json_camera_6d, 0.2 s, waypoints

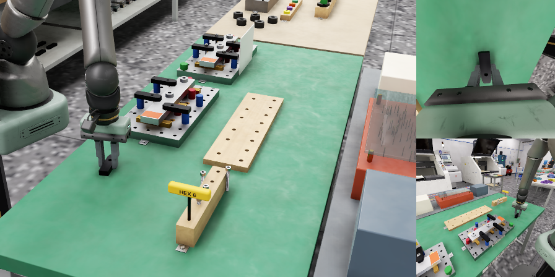R -246 58 1313, -3 87 50, -99 -10 12, 23. Base. Camera 1547, 3 -87 -50
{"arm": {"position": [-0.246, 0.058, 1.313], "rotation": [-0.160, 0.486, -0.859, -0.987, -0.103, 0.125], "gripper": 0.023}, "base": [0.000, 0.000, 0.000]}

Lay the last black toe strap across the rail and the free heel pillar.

{"arm": {"position": [-0.245, 0.041, 1.303], "rotation": [-0.161, 0.486, -0.859, -0.987, -0.103, 0.126], "gripper": 0.000}, "base": [0.000, 0.000, 0.000]}
